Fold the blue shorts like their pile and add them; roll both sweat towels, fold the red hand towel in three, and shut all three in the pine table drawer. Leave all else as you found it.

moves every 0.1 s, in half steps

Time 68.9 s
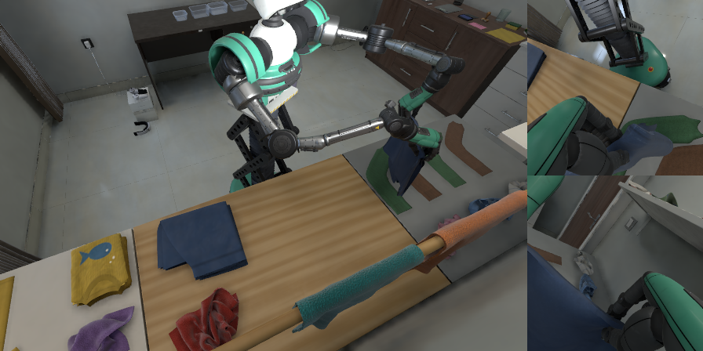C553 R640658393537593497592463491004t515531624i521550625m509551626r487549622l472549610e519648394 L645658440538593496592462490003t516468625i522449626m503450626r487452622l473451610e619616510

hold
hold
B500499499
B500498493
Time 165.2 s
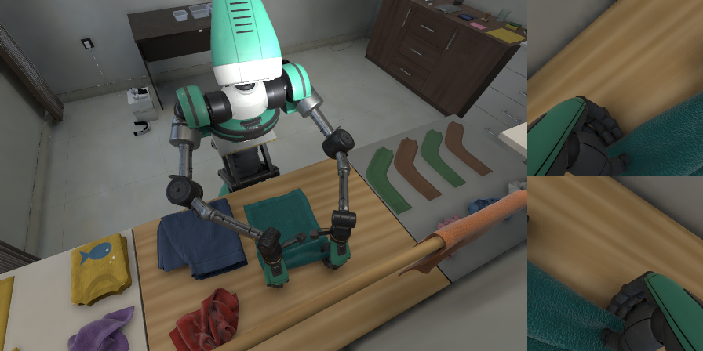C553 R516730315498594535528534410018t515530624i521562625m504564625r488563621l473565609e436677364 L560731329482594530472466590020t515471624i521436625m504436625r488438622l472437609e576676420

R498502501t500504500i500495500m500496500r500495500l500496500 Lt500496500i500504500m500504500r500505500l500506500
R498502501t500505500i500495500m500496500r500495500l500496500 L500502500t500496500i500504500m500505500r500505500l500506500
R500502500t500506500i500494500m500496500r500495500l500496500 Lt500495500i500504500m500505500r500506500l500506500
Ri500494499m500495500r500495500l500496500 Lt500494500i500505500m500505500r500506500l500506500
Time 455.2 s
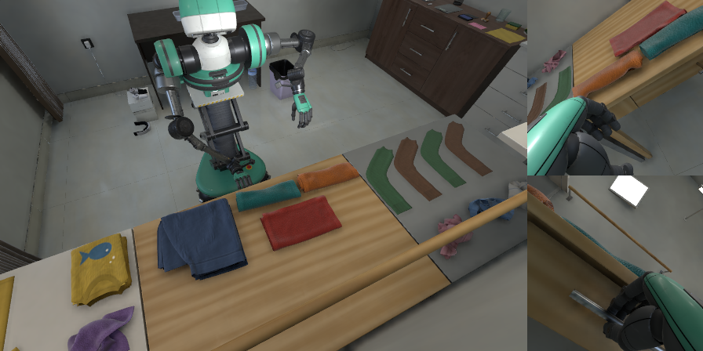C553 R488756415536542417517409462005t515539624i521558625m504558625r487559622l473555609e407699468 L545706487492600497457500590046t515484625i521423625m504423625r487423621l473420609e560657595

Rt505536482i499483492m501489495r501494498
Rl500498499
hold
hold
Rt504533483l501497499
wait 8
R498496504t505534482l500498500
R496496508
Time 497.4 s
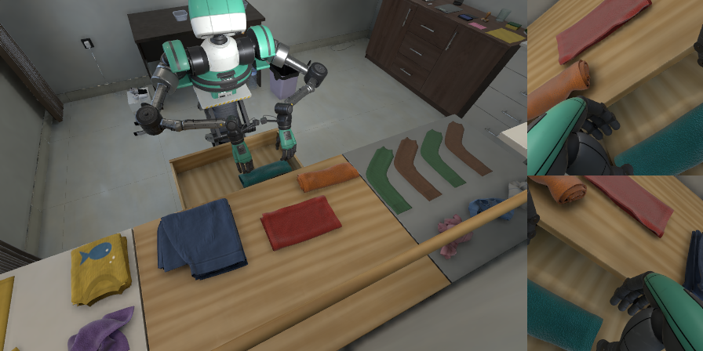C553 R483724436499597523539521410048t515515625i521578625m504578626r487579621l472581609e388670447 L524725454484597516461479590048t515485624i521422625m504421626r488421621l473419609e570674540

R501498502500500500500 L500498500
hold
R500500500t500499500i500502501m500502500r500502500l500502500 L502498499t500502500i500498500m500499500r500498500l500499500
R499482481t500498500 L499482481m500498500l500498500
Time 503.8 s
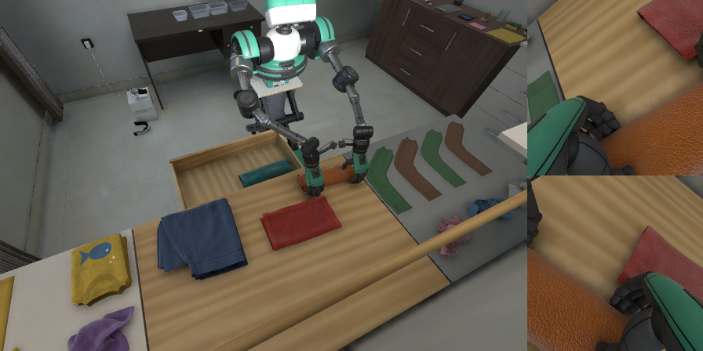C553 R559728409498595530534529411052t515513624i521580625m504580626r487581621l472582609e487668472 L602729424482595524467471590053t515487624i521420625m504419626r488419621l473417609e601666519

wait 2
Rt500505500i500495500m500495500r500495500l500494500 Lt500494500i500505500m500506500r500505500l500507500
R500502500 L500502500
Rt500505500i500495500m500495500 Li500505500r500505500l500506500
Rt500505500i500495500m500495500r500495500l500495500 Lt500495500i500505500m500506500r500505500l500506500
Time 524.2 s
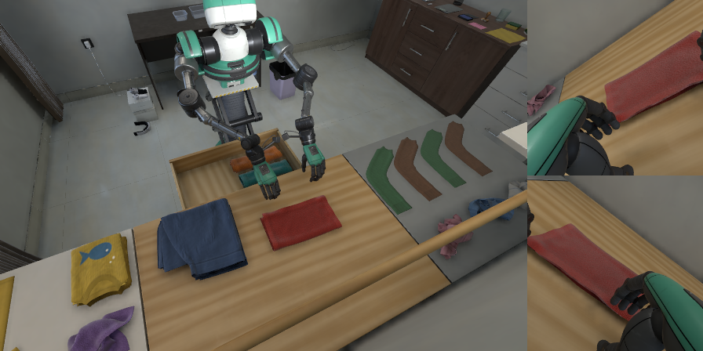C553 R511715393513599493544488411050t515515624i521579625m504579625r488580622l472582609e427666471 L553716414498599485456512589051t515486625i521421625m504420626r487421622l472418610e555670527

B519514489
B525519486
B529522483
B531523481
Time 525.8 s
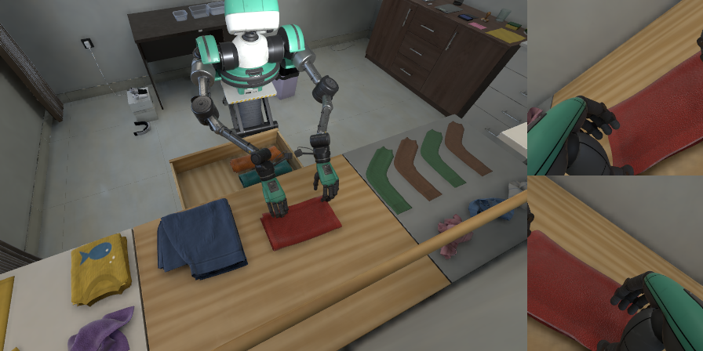C553 R519715372512599492535488407050t515515624i521579625m504579625r488580622l472582609e442666459 L562716389496599486465512593051t515486625i521421625m504420626r487421622l472418610e575670502

hold
hold
hold
R497522500t500498500i500502500m500502500r500502500l500502500 L497522500t500502500i500498500m500498500r500498500l500498500
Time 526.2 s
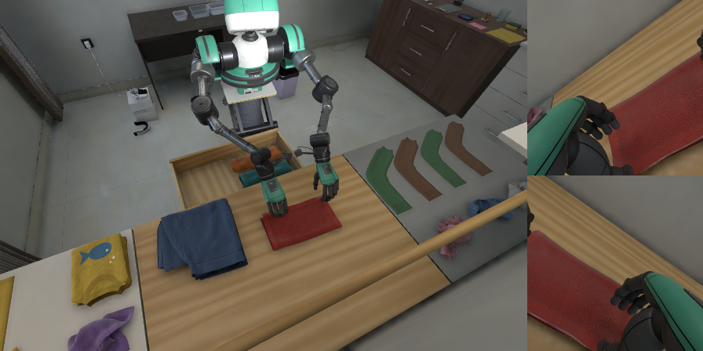C553 R518715373512599492535488407050t515515624i521579625m504579625r488580622l472582609e442666459 L562716389496599485465512593051t515486625i521421625m504420626r487421622l472418610e575670502

R492544499497500500500 L493542500497500500500
R489556498496500498500 L490554500496500498500
R489550498496500498500 L493550498
R493536500 L496536498r500499500
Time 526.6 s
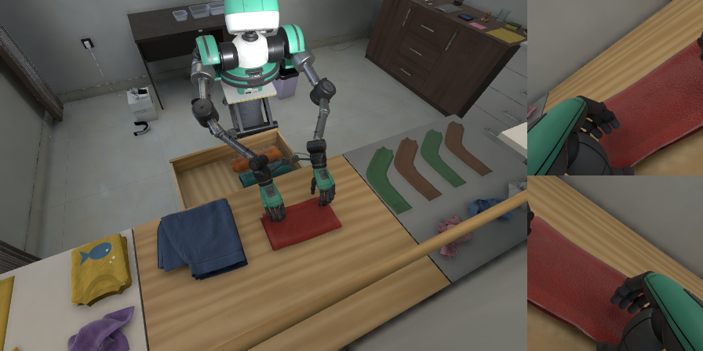C553 R516725372513599490535486407053t514513624i521581625m504581625r488581622l472583609e442670460 L560726389497599484465514593054t514488625i521419625m504418626r487419622l472416609e573674502

R498520501 L498520501
R503510500 L500512503
R500510500 L501512502
R500512500 L500512500
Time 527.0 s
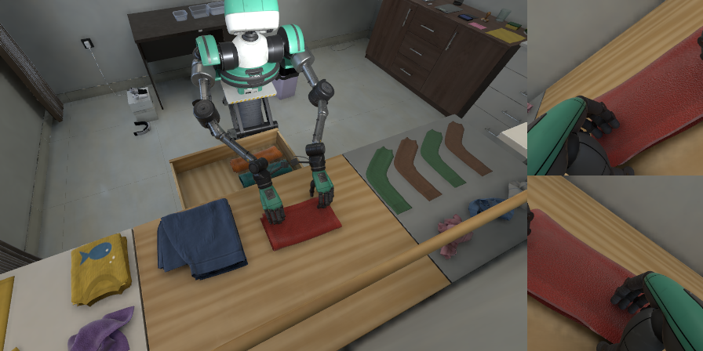C553 R516729372513599489535485407053t514513624i521581625m504581625r488581622l472583609e443672460 L560730389497599484465514593054t514488625i521419625m504418626r487418622l472416609e571676502

R500512500 L500510500
L500508500
hold
Rm500500501 Lt501500500
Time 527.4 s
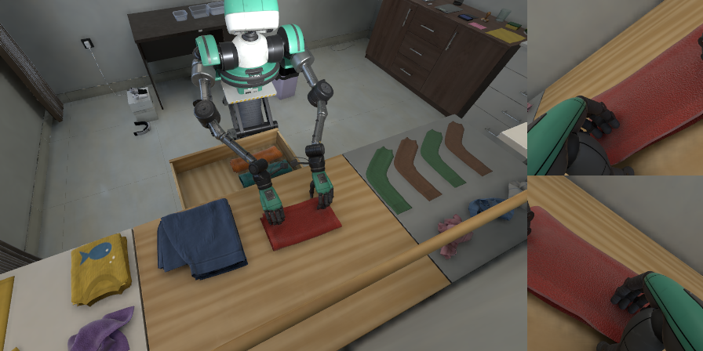C553 R516730372513599489535485407053t514513624i521581625m504581625r488582622l472583609e443673461 L560731389497599483465515593054t514488625i521419625m504419626r487418622l472416609e571676502

hold
R500502500 Lm500500499
Ri500501500 Lr501500499
R499502498499500498500t501505500i500495500m500495500r500495500l500496500 L500502500498500501500t501495500i500505500m500505500r500505500l500504500
R500502497 L500502497497500500500m500504501r500505500
R502502496496500498500t500505500m500495500r500495500l500496500 L502500496496500498500t500495500i500505500m500504501r500505500l500504500
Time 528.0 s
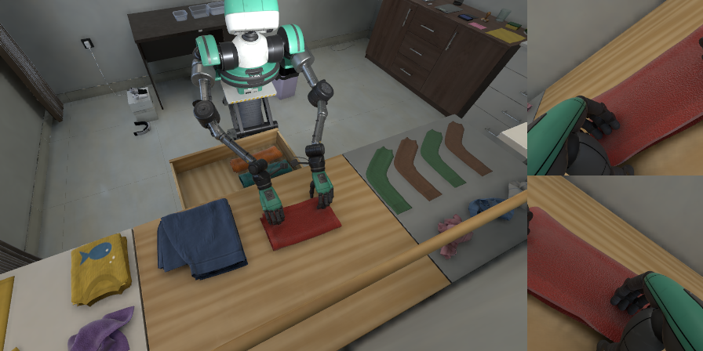C553 R516730372514598488535484408048t515515624i521578625m504579626r488578622l472580609e443673461 L560731389497598482465516592048t515485625i521422625m504421625r487421622l472419610e571676502

R502502496496500498500t500504500i500495500m500495500r500495500l500496500 L502500496496500498500t500496500i500505500m500505500r500505500l500504500
R502502496496500498500t500503500i500495500m500495500r500495500l500496500 L502500496494500499500t500496500i500505500m500505500r500505500l500504500
R502502496494500499500t500503500m500495500r500495500l500496500 L502500496494500499500t500496500i500505500m500505500r500505500l500504500
R502502499493500498500t500504500i500495500m500495500r500495500l500496500 L502500496493500498500t500495500i500505500m500505500r500505500l500504500
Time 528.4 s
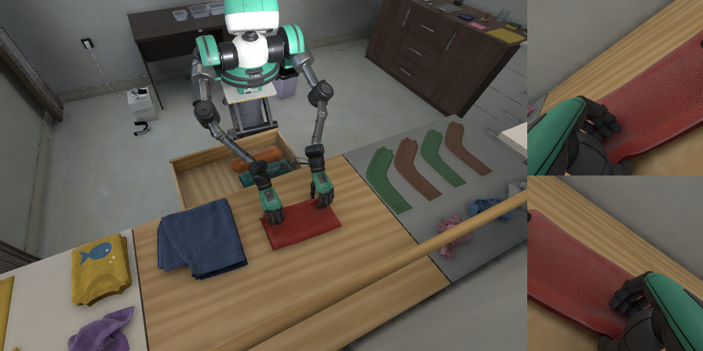C553 R517730371515598485535480408039t515519624i521573625m504573625r488573622l472576609e443673461 L561731387499598479466520592039t515480625i521427625m504426625r487427622l472424609e571677503

R502502499493500498500i500496500m500495500r500495500l500496500 L502500496493500498500t500495500i500505500m500505500r500505500l500504500
R500502497493500498500t500504500i500495500m500494500r500495500l500496500 L500502497493500498500t500495500i500505500m500505500r500505500l500504500
R501502494492500496500t500504500i500495500m500494500r500495500l500495500 L500502497493500498500t500495500i500505500m500505500r500505500l500505500
R501504494492500496500i500495500m500494499r500495500l500495500 L500502497492500496500t500495500i500506500m500505500r500505500l500505500
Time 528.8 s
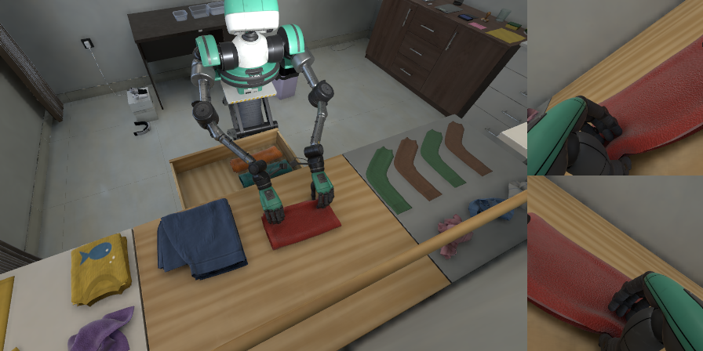C553 R517730370517596479534475410030t515522624i521568625m504568626r488567622l472571609e441675461 L561731387501596474466525591029t515476625i521432626m504432626r487432622l472429609e572678504

R500504497489500496500t500504500i500495500m500494499r500495500l500494500 L502502496489498496500t500494500i500506500m500506500r500505500l500505500
R500502497t500504500i500495500m500494499r500495500l501494500 L502500496t500494500i500506500m500506500r500506500l500505500
R502502496496500498500t500504500i500495500m500495500r500495500l501494500 L502500496496500498500t499494500i500507500m500506500r500506500l500506500
R502500493t499504500i500495500m500495500r500495500l500494500 L501498494t499494500i500507500m500506500r500506500l500506500
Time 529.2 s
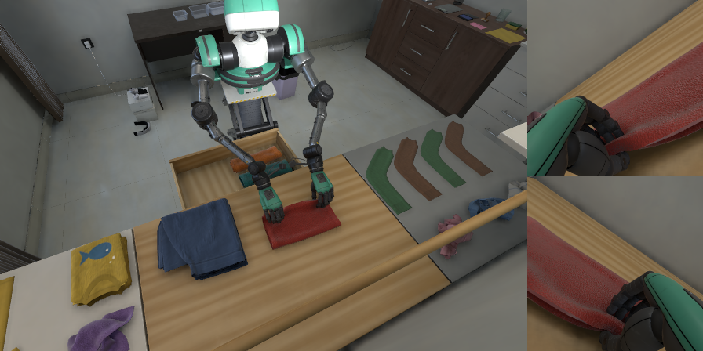C553 R517730369519595475534470411021t516526624i521562626m504562625r488561622l473564610e440676462 L561730386503595468466531589016t515469625i521439626m504438626r487439622l472435610e572679505

R501500494t499504500i500494500m500495500r500495500l500494500 L502498496t500494499i500507499m500506499r500506500l500506500
R501498494t499505500i500494500m500495500r500495500l500494500 L502498496t500493499i500508499m500506499r500506500l500506500
R501498494t500505500i500494500m500495500r500494500l500494500 L502498496t500492499i500508499m500506499r500506499l500506500
Rt500506500i500493500m500494500r500494500l500494500 L502498496t500498499i500508499m500506499r500507499l500506500
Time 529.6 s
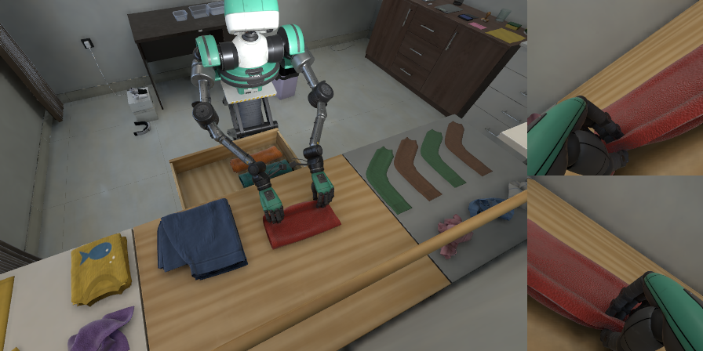C553 R518730368519595474534469411013t515529625i521557626m504557626r488555622l472556610e441675461 L562730385503595468466531589009t515467625i521443627m504443626r487445622l472443610e572679504

R500500497t500507499i500493499m500494499r500494499l500494500 Li500504499m500506499r500506499l500506500
Rt499506499i500491498m500493499r500493499l500495500 Lm500507499r500506500l501506500
Rt499503499m500493499 Lm500506499
Ri500495498m500493499 Lm500507499
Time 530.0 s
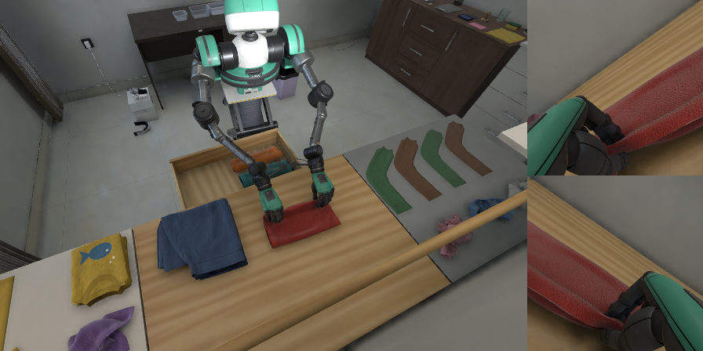C553 R518729368519595474534469411009t515528625i521552626m504553627r487549622l472550610e442675461 L562730385503595468466531589009t515470625i521445626m504447626r487451622l473450610e571679504

Rt500512498i499494498m500496498 Lt500489497i499507498m500503498
Rt502526492i499488495m500494496 L500502500t502475492i499514495m501507496
Rt504538485i498482492m501490494 Lt504463485i498520491m501510494
Rt504541482i497479490m501489494 Lt505461482i498521490m501512494
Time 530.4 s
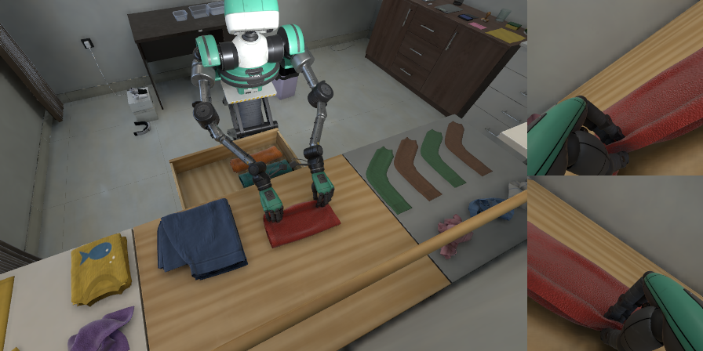C553 R518729368519595474534469411005t515530625i522549625m504551626r487548622l472549610e442675461 L562730385503595468466531589006t515468625i522447626m504447626r487452622l473451610e571679504

Rt504540482i497480490m501489494 Li497521490
Rt504540482m501489494 Lt504462482
Ri497478489m502488494 Li497522490m502513494
Rm502488494
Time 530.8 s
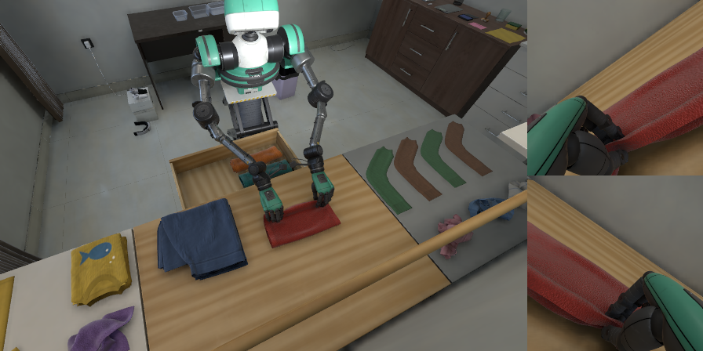C553 R518729368519595474534469411004t516532625i521551626m505551626r487548622l472549610e442675461 L562730385503595468467531589005t515467625i522446626m503447626r487452622l473451610e571679504

Lt505462482i497523490
Lm502514493
hold
Lt504461481
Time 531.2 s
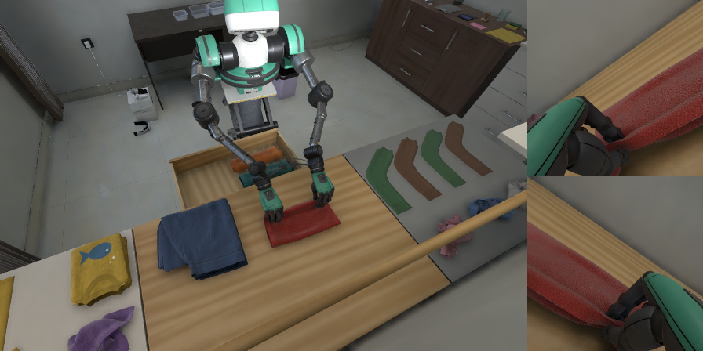C553 R518729368519595474534469411004t516532625i521551626m506551626r487548622l472549610e442675461 L562730385503595468466531589005t517467625i522447626m509448626r487452622l473451610e571679504

R500498500 L499498498501500502500i497523489
R500486500504500502500 L499484498504500502500
R499474498507500502500 L499472498507500502500e508478494
R500466500507500502500e498474491 L500466500507500502500e508476494
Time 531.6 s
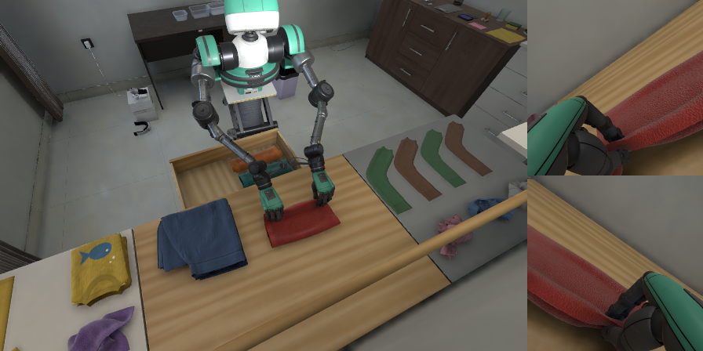C553 R518727368518595476534471410004t516532625i521551626m506551626r487548622l472549610e441674461 L562727384502596471466528590005t516467625i521447626m509448626r487452622l473451610e572677503

R498464501507500502500 L501464502507500502500
R501462502507500502500 L498464501505500504500
R501466502507500502500 L498466501507500502500
R500466500507500502500 L500466500507500502500
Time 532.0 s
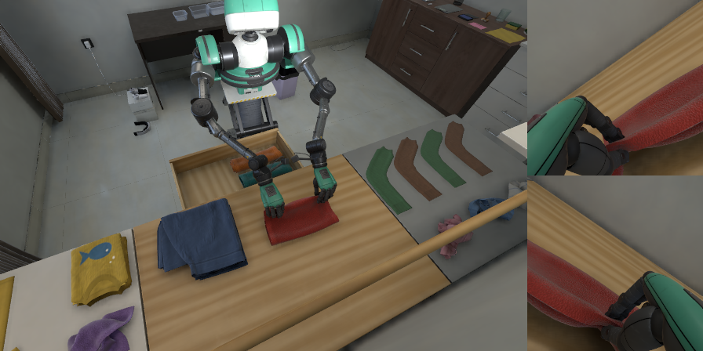C553 R518719368517597481534476409004t516532625i521551626m506551626r487548622l472549610e441669459 L562720385501597475465524591005t516467625i521447626m509448626r487452622l473451610e573673502

R500470500507500502500 L500470500507502502500
hold
R498494501
L500498500
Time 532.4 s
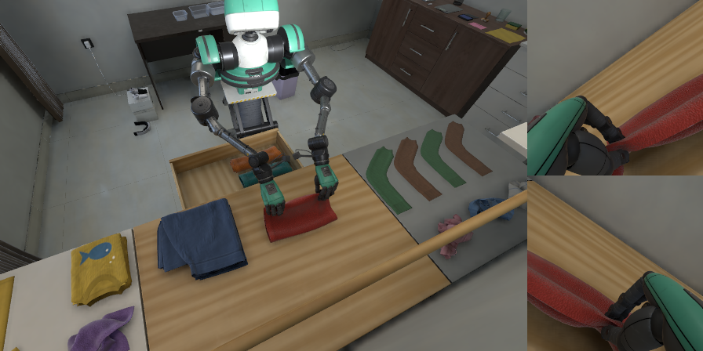C553 R518716368516597484535480408004t516532625i521551626m506551626r487548622l472549610e442667459 L562716385499598478466521592005t516468625i521447626m509448626r487452622l473451610e573671501

R500498500
hold
hold
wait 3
R500488500 L500488500
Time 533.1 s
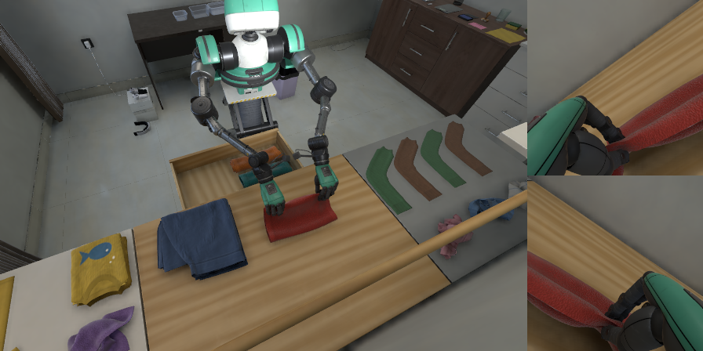C553 R518716368516597484535479408004t516532625i521551626m506551626r487548622l472549610e442667459 L562716385499598478466521592005t516468625i521447626m509448626r487452622l473451610e573671501

R498474501 L501474502
R498458501 L501458502
R498450501 L500450503
R498446504 L499444506
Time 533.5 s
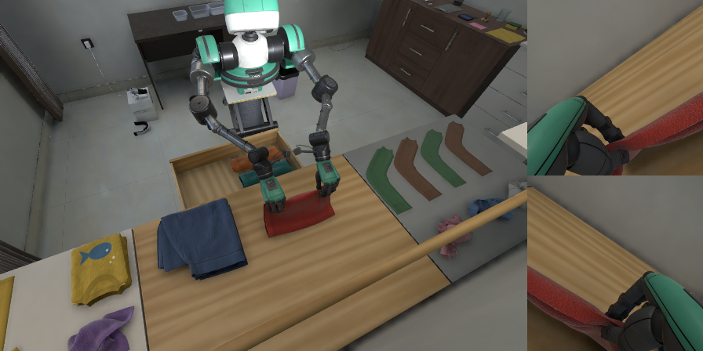C553 R518708368516597484535479409004t516532625i521551626m506551626r487548622l472549610e441664458 L562709385499597478466521592005t516468625i521447626m509448626r487453622l473451610e574668501

R497446510 L496444511
R493448520e469478495 L491448519e523480508
R487454529 L489456528
R483470535501500502500 L486470535501500502500
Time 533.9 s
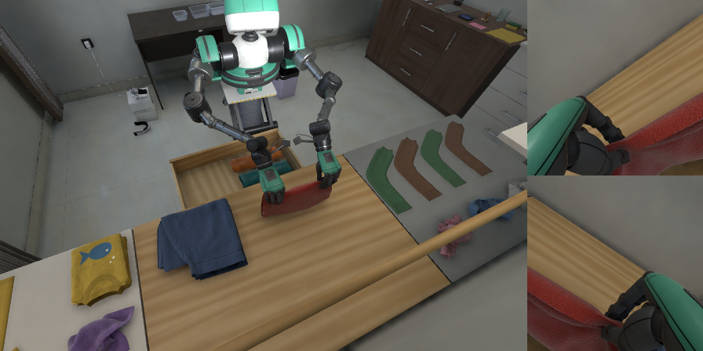C553 R516697372516597484535479409004t516532625i521551626m506551626r487548622l472549610e434660457 L560698388499597478466521592005t516468625i521447626m509448626r487453622l473451610e579665503

R484486539504502502500 L483486537504502502500
R481496541 L482496540
R478498544506502501500 L479498543504504502500
R473498547506504501500 L474498546506504501500
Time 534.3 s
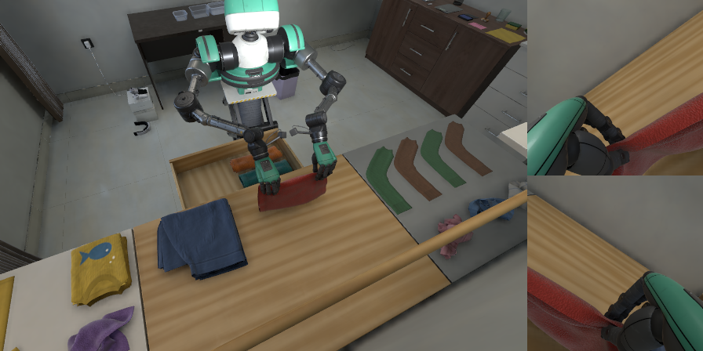C553 R512696381515598486533481408004t516532625i521551626m506551626r487548622l472549610e426661458 L556696397498598479467519592005t516468625i521447626m509448626r487453622l473451610e584666507

R471496551504504502500 L473496547506504501500
R469498553504502502500e454494509 L471496549505504504500
R470498550507502502500 L471498549505502504500
R471498549 L473500547506502501500
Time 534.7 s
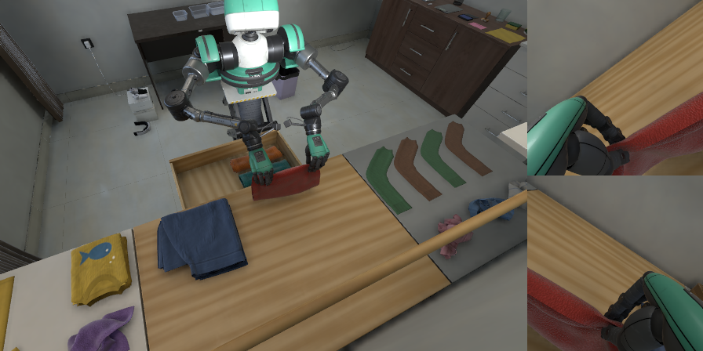C553 R506695391513598488531484406004t516532625i521551626m506551626r487548622l472549610e416660460 L550696407496598482469516594005t516468625i521448626m509448626r487453622l473451610e588667511

R472502550504502502500 L474500546e516500515
R472502550 L476500545503502500500e518498514
R474502549 L474500546
R474502546 L474502546
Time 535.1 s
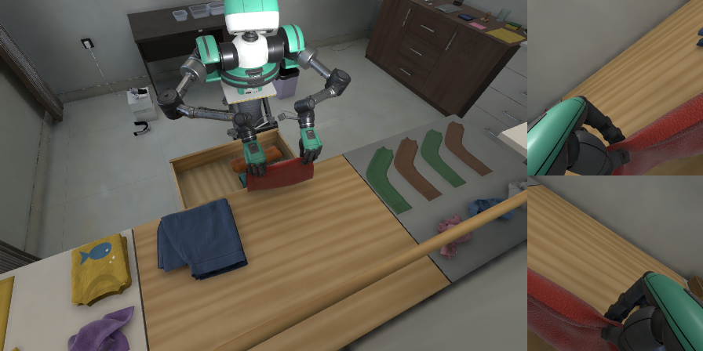C553 R500696402512599489530486406004t516532625i521551626m506551626r487548622l472549610e407661463 L545696417496599484470514594005t516468625i521448626m509448626r487453622l473451610e592668514

R474502546 L473502545
R473504547 L476506545
R474506546e464494519 L476508545
R476506542 L477506539
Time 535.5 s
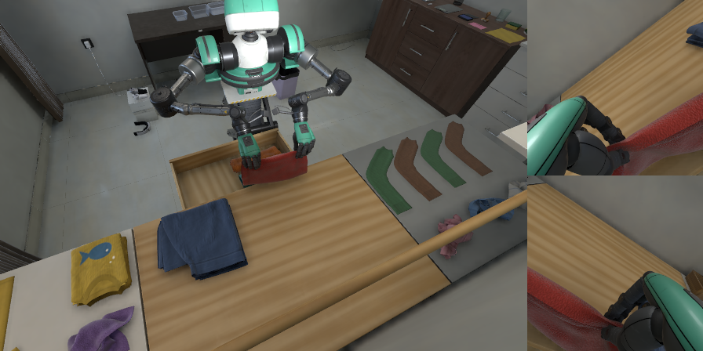C553 R495696411513599489530485406004t516532625i521551626m506551626r487548622l472549610e400661467 L540697425496599484470514594005t516468625i521448626m509448626r487453622l473451610e594670517

R480504537 L480504534
R484506529 L486506528
R490504520 L491502519
R494502509 L494500509
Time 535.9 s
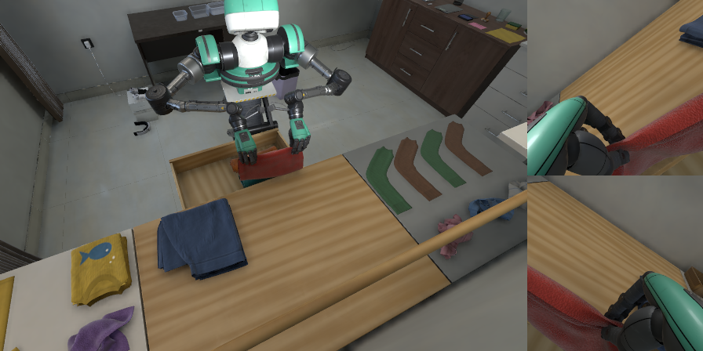C553 R491698418512599489530486406004t516532625i521551626m506551626r487548622l472549610e395661469 L536698433496599484470514594005t516468625i521448626m509448626r487453622l473451610e594671519

hold
R500498500
hold
hold
